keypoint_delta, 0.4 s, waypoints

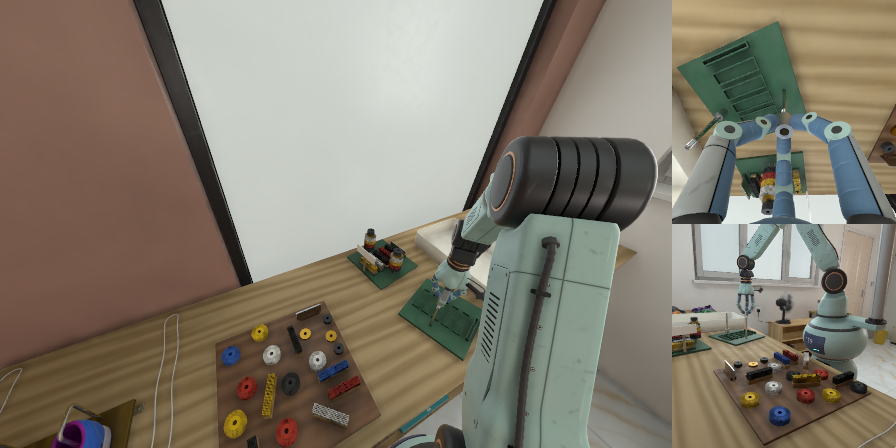R 340 606 443, -1 100 -1, -100 -1 7, 16, tips 0 -15 146, 13 8 146, -14 8 146. Base. Camera 780, 0 58 81, 100 0 0

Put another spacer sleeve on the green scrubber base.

R539588502413495495444483493t500506497i492497497m509495496 B500500500
